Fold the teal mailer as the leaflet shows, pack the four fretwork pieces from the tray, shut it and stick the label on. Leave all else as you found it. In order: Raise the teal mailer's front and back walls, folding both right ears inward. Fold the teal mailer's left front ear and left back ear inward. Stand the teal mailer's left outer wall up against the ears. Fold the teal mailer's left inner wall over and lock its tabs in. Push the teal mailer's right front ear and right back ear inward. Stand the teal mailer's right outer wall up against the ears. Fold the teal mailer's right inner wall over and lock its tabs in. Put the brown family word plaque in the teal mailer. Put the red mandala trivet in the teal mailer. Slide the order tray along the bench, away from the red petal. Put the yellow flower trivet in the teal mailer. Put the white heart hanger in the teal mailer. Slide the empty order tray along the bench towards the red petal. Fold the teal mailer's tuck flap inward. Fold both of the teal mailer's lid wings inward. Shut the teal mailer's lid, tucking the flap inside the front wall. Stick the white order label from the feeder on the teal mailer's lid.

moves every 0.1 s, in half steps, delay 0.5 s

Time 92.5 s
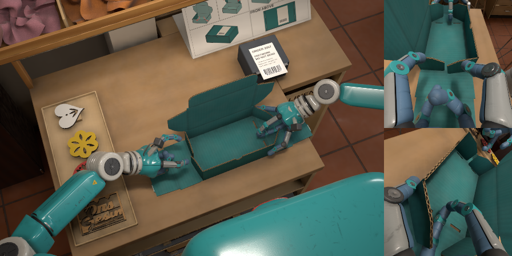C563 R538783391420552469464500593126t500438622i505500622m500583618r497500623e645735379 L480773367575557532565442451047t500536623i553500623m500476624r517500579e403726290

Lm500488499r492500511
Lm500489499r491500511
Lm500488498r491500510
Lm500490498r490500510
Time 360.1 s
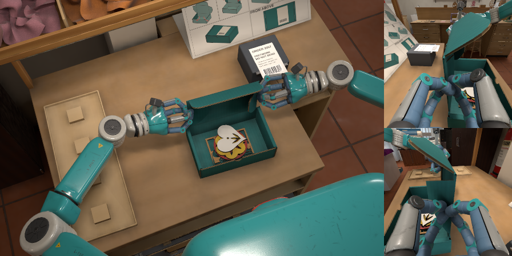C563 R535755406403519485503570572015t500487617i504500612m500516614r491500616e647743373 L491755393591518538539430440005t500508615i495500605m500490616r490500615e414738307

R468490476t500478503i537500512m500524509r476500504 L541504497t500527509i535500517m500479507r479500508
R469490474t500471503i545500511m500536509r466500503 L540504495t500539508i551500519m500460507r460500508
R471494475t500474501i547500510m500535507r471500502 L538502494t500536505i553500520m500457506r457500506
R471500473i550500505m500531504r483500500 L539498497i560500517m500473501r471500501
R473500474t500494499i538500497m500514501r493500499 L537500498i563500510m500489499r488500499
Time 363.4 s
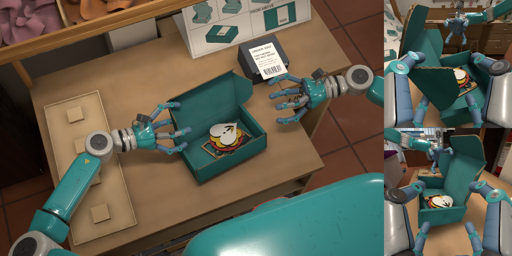C563 R549755402403517484501570572092t500447623i550500623m500552623r447500623e658743365 L481756383591518537538430439093t500553623i554500623m500447624r447500623e409737295

L502496494504500501500
L507496486511500506500
L511498481514500509500
L512498479516500510500
L512500479516500510500
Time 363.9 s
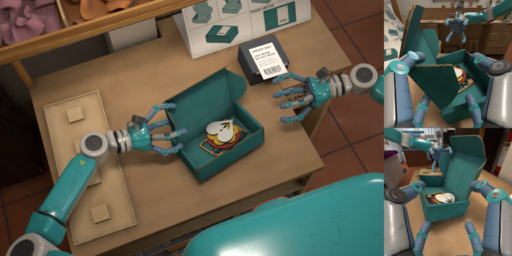C563 R549755402403517483500570572092t500447623i552500623m500552623r447500623e658743365 L480756383591518536538430439093t500553623i553500623m500447624r447500623e409738295

L511502481514500509500
L510502482514500509500
L510500484518500510500
L509498486521500514500
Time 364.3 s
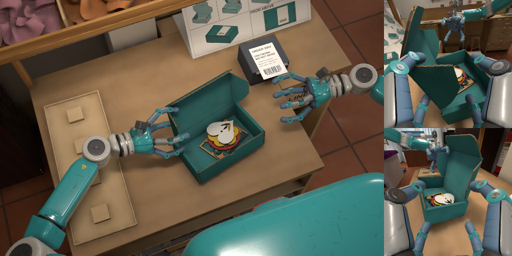C563 R549755402403517483500570572092t500447623i552500623m500552623r447500623e658743365 L482756379590520538542439433093t500553623i553500623m500447624r447500623e408737292

L506494489526500515500
L503492492530500519500
L499490496528500518500i501500500
L499490497521502514500
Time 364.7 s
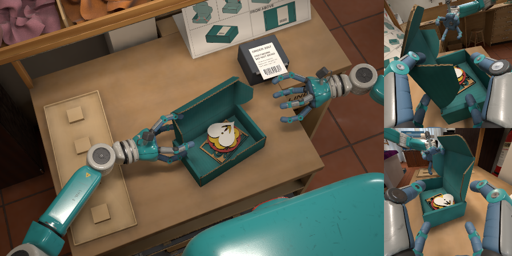C563 R549755402403517483500570572092t500447623i552500623m500552623r447500623e658743365 L485757376589522541546450426093t500553623i553500623m500447624r447500623e407738289

hold
L501496498502500501500
hold
hold
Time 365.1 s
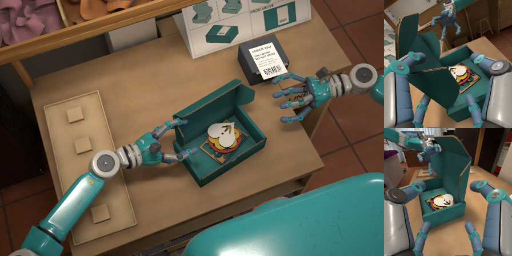C563 R549755402403517483500570572092t500447623i552500623m500552623r447500623e658743365 L485756374586524546551473419093t500553623i552500623m500447624r447500623e406737286

R495498502500508500500t500509500i492500500m500492500r508500500 L472492484t500491500i491500500m500507499r509500500e491488478
R490498509500516500500t500513500i488500500m500488500r512500500 L445488468t500488500i488500500m500511499r512500500
R490496511500518500500i488500500m500488500r512500500 L438492453i488500500m500511500r512500500
R490496511500518500500t500506500i488500500m500488500r512500500 L447498450501496498500t500494500i488500500m500512500r512500500
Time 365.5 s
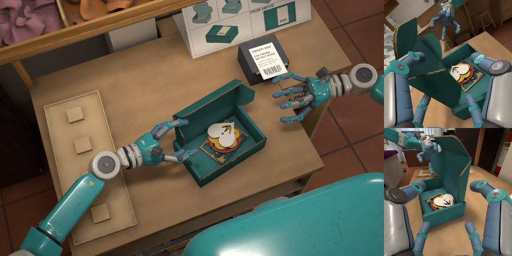C563 R549755402403517483500570572092t500447623i552500623m500552623r447500623e658743365 L485755374585525546551478417093t500553623i553500623m500447624r447500623e406737286

R490498511500518500500t500510500i488500500m500488500r512500500 L468500470497480490500t500493500i488500500m500512500r512500500
R490498511500518500500t500504501i498500500m500498500r502500500 L488502492491462482500t500489500i490500500m500512500r510500500
R490496511500518500500t500509498i488500497m500488497r512500497 L499500502491452478500t500490500i495500500m500505500r505500500
R489496513502520501500t500503500i496500500m500496500r504500500 L499500502491450478500t500495500i497500500m500504500r503500500
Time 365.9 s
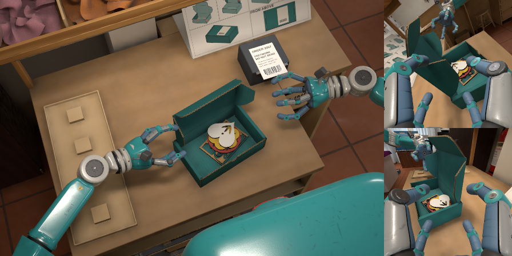C563 R547755404402517492507570571071t500458623i543500623m500543623r457500623e658743365 L476754368585525546552477417074t500543623i543500623m500456623r457500623e403734277

R490498511501520498500t500507499i491500498m500491498r509500498 L499500502490450475500i496500499m500504499r504500499
R490498511500518500500t500516495i479500492m500479492r521500492 L501500503490450475500t500495498i489500497m500511497r511500497
R489496513500518500500t500502500i497500500m500497500r503500500 L501500504491450478500t500498500i497500500m500502500r502500500e497494509
R490498511500518500500t500496502i507500503m500507503r493500503 L499500504491450478500t500500501i503500501m500498501r498500501
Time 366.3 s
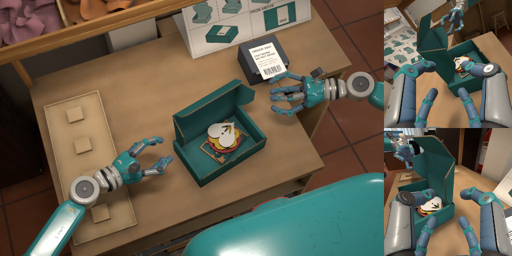C563 R545755407402517506516570569054t500466623i533500623m500533623r466500623e659741365 L471755365574519565567467433051t500532623i531500623m500468623r468500623e403734265

R488496511500518500500 L499500504491450478500t500502501
R488496511500518500500 L499500504491450478500r497500501
R489496513500518500500 L501500504489450477500
R492498512500518500500r499500500 L501498504491454478500
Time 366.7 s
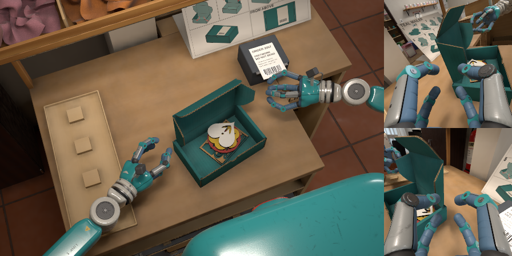C563 R543755410403517520526570566026t500478620i518500619m500518619r482500619e659736368 L470755367548513587579450464040t500528622i524500622m500475622r475500622e402732264

R497498508 L499498502494470487500
R499498502501504498500
hold
hold
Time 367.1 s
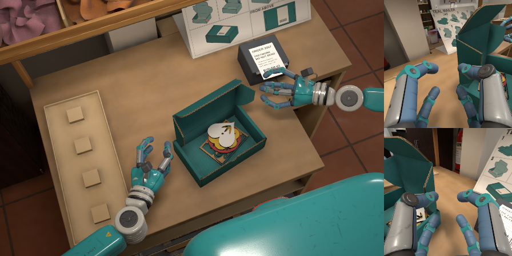C563 R540754413407517532534570562045t500471623i529500623m500529623r471500623e656724376 L469756368515515598575434499045t500530623i530500623m500471623r471500623e406741269

hold
hold
R490496492 L516496510
R478496484 L531496519
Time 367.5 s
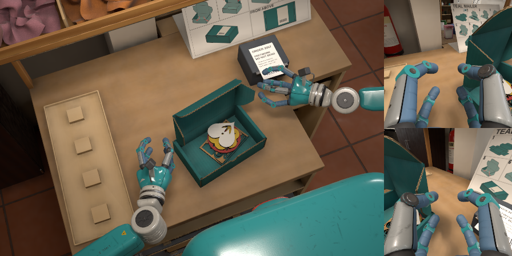C563 R539755414409517537538570561045t500471623i529500623m500530623r470500623e654720378 L469756368503518598571430510046t500530623i530500623m500471623r471500623e409747272

R475498481 L533498520500506500500
R477498481500498500500 L528498516500512500500
R479496480500494500500 L523498514500520500500
R479498480500488500500 L519498513500528500500
R483496488502480501500 L509498510500528500500
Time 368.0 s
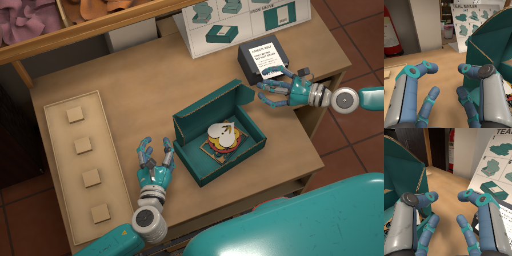C563 R538754413409517537538570561045t500471623i529500623m500530623r470500623e652719380 L471756370504518598571430510046t500530623i530500623m500471623r471500623e411750277

R485496495500474500500 L504496508500526500500
R488498498500472500500 L502496507500524500500
R489500501500472500500t500499500 L502496507500524500500
R490500503500470500500 L501498509500526500500
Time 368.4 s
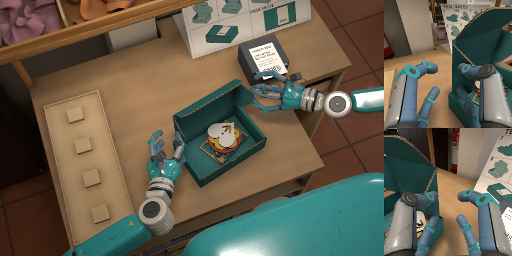C563 R533755409408518534536570562045t500471623i529500623m500530623r470500623e649720382 L477756374514518597572430502045t500529623i530500623m500471623r471500623e410747280

R490498505500466500500t500498500 L501498511500528500500
R488498504500462500500 L498498512498530499500
R486496504500462500500 L498498512498530499500t500501501
R486496504499466502500 L498498512500526500500
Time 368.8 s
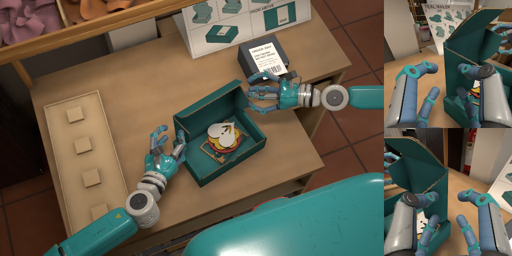C563 R529754408403517516524570568045t500471623i529500623m500530623r470500623e649734377 L479756376533518593571430488045t500529623i530500623m500471623r471500623e406739279

R486496504499470502500 L497496509500522500500
R487496502500472500500 L497496508500520500500
R487496502501476498500 L499496508500518500500t500501500
R491498501500486500500 L501498504500512500500
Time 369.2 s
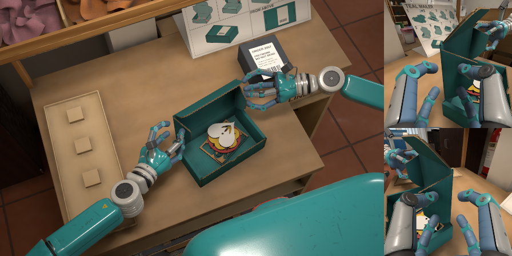C563 R527755409402518491506570572046t500470623i529500623m500530623r470500623e640745376 L479756378552518583566430473045t500529623i530500623m500471623r471500623e403732281

R498498499500494500500t500499501
hold
hold
R504498501500502500500t500495500i504500500m500504500r496500500 L496498499500502500500t500504500i504500500m500496500r496500500
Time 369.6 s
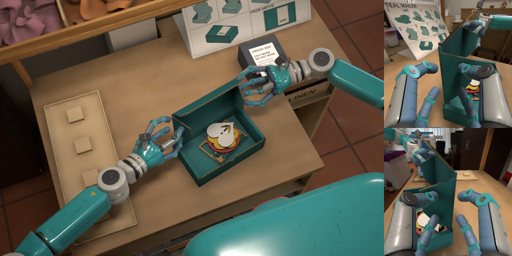C563 R524754409407517469489570571046t500470623i529500623m500530623r470500623e630745381 L479756380565518573561430463046t500530624i530500623m500471623r471500623e403729284

R506498502500504500500t500491500i507500500m500507500r493500500 L492498497500504500500t500509499i507500500m500493500r493500500
R500496500500500500500t500491500 L494498500500506500500t500509499
R492496497500494500500t500493500 L499496504500508500500
R485496495500490500500 L503496510500510500500t500502500m500498500
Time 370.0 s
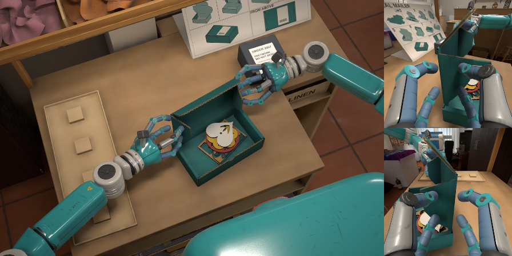C563 R524755410408517464486570570046t500470623i529500623m500530623r470500623e628745381 L479756380568518571559430460046t500530623i530500623m500471623r471500623e403729284

R482498492500490500500 L507498511500512500500
R480496491500492500500t500499500 L511498512500512500500t500499501
R482498492501492498500 L511496510500510500500
R487496494t500501500
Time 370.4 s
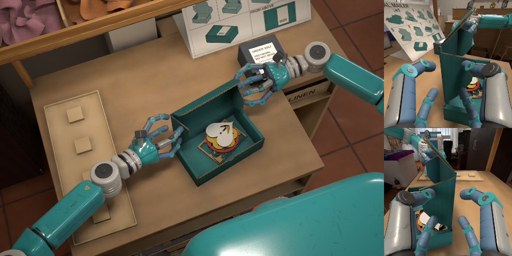C563 R524754410408517464486570570060t500462623i535500623m500535623r464500623e627745382 L478756381571518568558430458060t500538623i536500623m500465623r465500623e402728285

Rt500502500 L502498501t500499500
R501498498t500503500 Lt500498500
Rt500503500
Rt500503500
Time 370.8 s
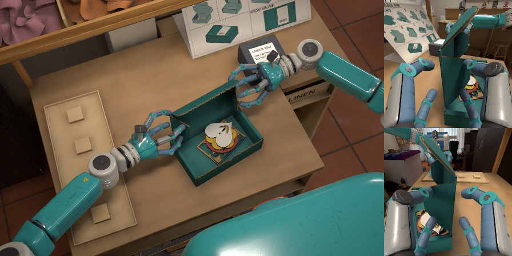C563 R520754409411517458481570569063t500460623i536500623m500536623r463500623e622744383 L480756383576517562554430453062t500539623i537500623m500464623r464500623e404728290

Rt500504500
R498498499t500501500i495500500m500494500r505500500 L500496500500502500500t500494500i495500500m500505500r505500500
R494498498500502500500 L499496502
R489498494t500499500i494500500r505500500 L501498504500502500500t500494500i495500500m500505500r505500500
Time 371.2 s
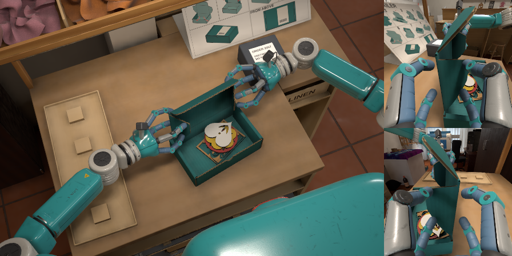C563 R519754408412517457480570569062t500460623i536500623m500536623r463500623e621744383 L480756384577518561553430453060t500537623i537500623m500464623r464500623e404728290

R484498490500502500500i494500500m500494500r506500500 L506498506t500494500i495500500m500505500r505500500
R483496488i494500500m500494500r506500500 L511498506t500494500i495500500m500505500r505500500
R486496491i500500499m500494500r506500500 L511498506t500494500i495500500m500505500r506500500
R491498495i502500500m500499500r506500500 L509498505t500494500i495500500m500505500r506500500
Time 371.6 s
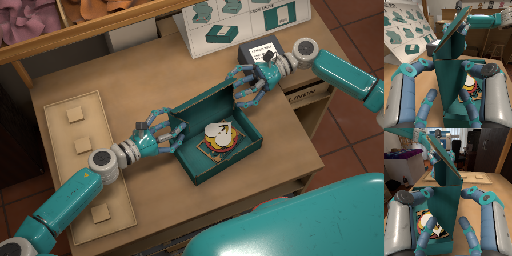C563 R519754408411517457480570569057t500462623i533500623m500533623r466500623e621744383 L480756384578518560553430452053t500533623i534500623m500467623r467500623e404728290

R493498495r506500500 L507496505t500494500i495500500m500505500r506500500
R493496495i501500500r506500500 L505496504t500499500i499500500m500500499r506500500
R493496495r507500500 L506498502i501500500m500499500r506500500
R495496496r507500499 L506498502r506500500
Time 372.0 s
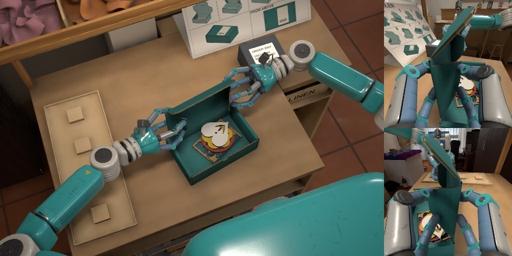C563 R515755407411517458481570569052t500461623i529500623m500527624r473500624e620745383 L482756386578517560553430452040t500526624i528500623m500472623r473500623e404728293

R496496499r508500499 Lt500499499i499500499r501500499
Rt500506499i493500498m500491497r510500496 Lt500488496i484500494m500515495r514500493
Rt500507498i491500497m500489496r511500495 Lt500479489i470500485m500528485r527500483
R498498499i492500498 L500498500t500476485i465500477m500535477r533500475
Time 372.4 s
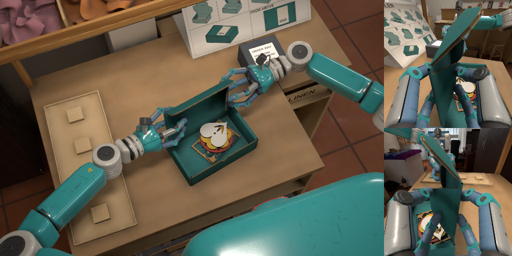C563 R514755406411517458481570569054t500461623i530500623m500528624r476500624e619745383 L483756387578518560553430452036t500523624i526500623m500474623r479500624e405728294

Rt500503499i495500499 Lt500485490i475500483m500525483r525500481
R500496500t500502500i496500499m500492497r507500497 L499496502t500490493i479500486m500521486r522500484
Rt500503500i495500499m500491497r508500497 Lt500494497i485500492m500515492r516500490
Rt500503499i494500498m500490496r509500496
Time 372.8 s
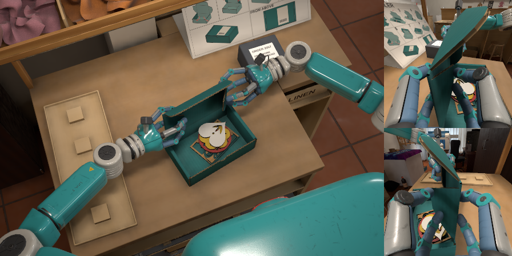C563 R514754406411517458481570569046t500465623i525500622m500525623r483500623e618745384 L483756387578518560553430452015t500512619i516500619m500484620r489500619e405728294

Rt500503499i494500498m500490496r509500496
Rt500503499i493500497m500489495r509500495 Li484500491
Rt500503499i493500497m500489495r510500495
Rt500503499i493500496m500488494r510500494
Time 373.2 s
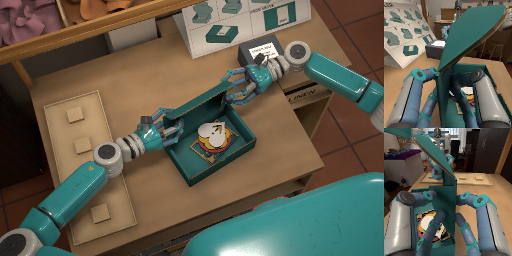C563 R513755407411517458481570569040t500469622i522500621m500522622r486500621e618745384 L483756387578518560552430452012t500510618i515500619m500484619r489500619e405728295

Rt500503499i492500496m500488494r510500494
Rt500503499i492500496m500488494r510500494
Rt500503499i492500496m500488494r511500493
Rt500503499i492500496m500488494r511500493
